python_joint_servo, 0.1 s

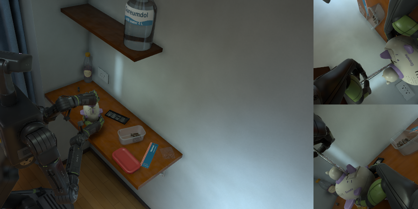R joints 5 21 -42 116 -30 -30 135, 460 17 80, 45 88 -11, 89 -46 -3, 73, tips 16 3 125, 21 92 126, 4 90 125, -12 85 121, -28 104 102. L joints 35 -3 -55 123 -39 -95 -48, 474 27 243, 76 63 -13, -63 77 9, 0, tips 18 -34 107, 19 -52 107, 6 -46 62, -10 -44 55, -22 -42 51. Torso joints 399. Base. Camera -286 -1063 1271, 61 49 -62, 71 -69 14
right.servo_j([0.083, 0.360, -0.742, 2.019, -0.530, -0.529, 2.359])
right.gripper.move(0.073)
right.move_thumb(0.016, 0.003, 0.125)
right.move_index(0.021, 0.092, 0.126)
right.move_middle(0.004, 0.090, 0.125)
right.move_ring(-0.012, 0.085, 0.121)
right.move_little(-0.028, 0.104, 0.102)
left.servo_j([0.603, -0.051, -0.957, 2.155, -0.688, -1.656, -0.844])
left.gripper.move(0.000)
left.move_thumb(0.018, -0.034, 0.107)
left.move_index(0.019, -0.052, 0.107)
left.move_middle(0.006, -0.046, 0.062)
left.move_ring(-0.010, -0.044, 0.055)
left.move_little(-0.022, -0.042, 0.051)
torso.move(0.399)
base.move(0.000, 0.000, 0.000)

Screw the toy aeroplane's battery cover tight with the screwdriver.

right.servo_j([0.082, 0.360, -0.740, 2.017, -0.531, -0.527, 2.361])
right.gripper.move(0.058)
right.move_thumb(0.019, 0.057, 0.112)
right.move_index(0.020, 0.055, 0.121)
right.move_middle(0.005, 0.070, 0.123)
right.move_little(-0.028, 0.105, 0.101)
left.servo_j([0.491, -0.132, -0.887, 2.153, -0.764, -1.552, -0.950])
left.move_thumb(0.019, -0.048, 0.101)
left.move_index(0.023, -0.036, 0.094)
left.move_middle(0.006, -0.046, 0.063)
left.move_little(-0.022, -0.042, 0.050)
